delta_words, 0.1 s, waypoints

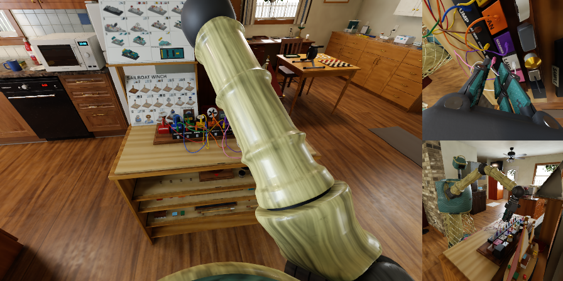R 96 430 829, 16 95 -26, 58 12 81, 19. Base. Head -29 39. Camera 619, 0 64 77, 100 0 0

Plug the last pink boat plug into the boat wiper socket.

R right 10 up 20 near 10 tipnear 9 ccw 15 tipleft 4 B500500500 E499497
